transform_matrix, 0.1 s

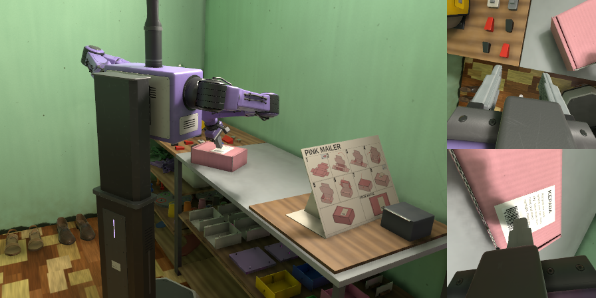R 505 -2 107, 50 1 -87, 87 3 50, 0. L 477 241 226, 53 2 -85, -45 -84 -30, 59. Base. Camera -1010 -976 649, 81 51 -30, 54 -84 4
right matrix: -0.033 0.867 0.497 0.505 0.999 0.032 0.010 -0.002 -0.007 0.497 -0.868 0.107; gripper: 0.000
left matrix: 0.720 -0.452 0.527 0.477 -0.542 -0.840 0.020 0.241 0.434 -0.300 -0.850 0.226; gripper: 0.059
base: 0.000 0.000 0.000

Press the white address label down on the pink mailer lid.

right matrix: -0.033 0.867 0.497 0.531 0.999 0.032 0.010 0.000 -0.008 0.497 -0.868 0.107
left matrix: 0.720 -0.451 0.528 0.477 -0.542 -0.840 0.021 0.241 0.434 -0.301 -0.849 0.226
